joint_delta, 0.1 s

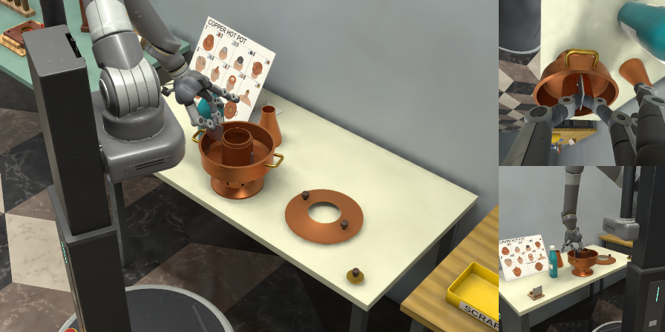R joints -93 49 -33 129 -20 19 38, 354 260 201, 39 -30 -87, 74 67 11, 0, tips 0 -11 175, 30 100 175, 0 8 177, -30 107 171. Torso joints 851. Base. Camera -274 -1460 1546, 31 71 -64, 92 -40 0

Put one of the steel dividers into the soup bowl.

R500506502499503494504500t500516492i500500500m500472485r500501499 B500500500
